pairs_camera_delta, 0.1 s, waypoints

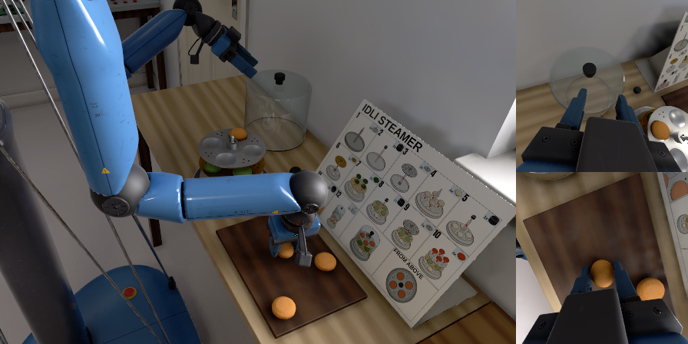R 58 165 926, -13 58 80, 95 -16 26, 39. L -19 -291 1171, 73 55 41, -3 62 -78, 52. Base. Camera 744, 5 -78 -63

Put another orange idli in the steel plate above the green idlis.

R: position x=-1 y=-15 z=-8 rotation rx=+0.1 ry=+0.2 rz=+0.9 grip=-1 | L: position x=+0 y=+1 z=+0 | base forward=+0 left=+0 turn_left=+0.0
